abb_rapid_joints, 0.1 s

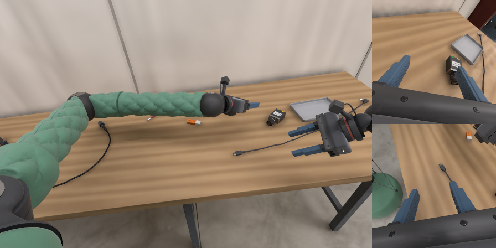R joints 59 40 -54 104 -65 78 -72, 709 -44 130, -31 75 -58, 83 52 22, 56. L joints 66 53 -75 117 17 -55 -100, 859 194 97, 89 -19 -42, -12 -98 18, 84. Torso joints 564. Camera 211 -117 607, 52 55 -65, 65 -75 -11
T_ROB_R: MoveAbsJ [59.0,39.8,-54.3,104.3,-64.8,77.5,-72.2], vmax, fine, tool0;
T_ROB_R: g_MoveTo 55.7;
T_ROB_L: MoveAbsJ [66.3,53.2,-75.2,117.1,17.2,-55.2,-100.4], vmax, fine, tool0;
T_ROB_L: g_MoveTo 84.0;
Set_torso [563.9];

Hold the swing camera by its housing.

T_ROB_R: MoveAbsJ [61.3,37.4,-56.2,100.2,-60.9,86.2,-74.0], vmax, fine, tool0;
T_ROB_L: MoveAbsJ [68.4,47.1,-77.1,112.7,19.1,-59.9,-103.6], vmax, fine, tool0;
